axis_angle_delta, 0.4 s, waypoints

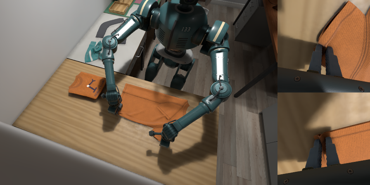R 579 -123 794, 1 0 -100, -98 -21 -1, 10. L 585 232 795, -1 1 -100, -98 -22 1, 10. Base. Camera 816 183 1673, -43 -25 -87, -52 86 1

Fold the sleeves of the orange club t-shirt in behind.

right position: -0.3 -0.1 -0.4; rotation: -0.66 0.75 0.00 0.6; gripper: 0.3
left position: -0.4 0.0 -0.4; rotation: -0.63 0.09 -0.77 0.1; gripper: 0.7
base: 0.0 0.0 0.0
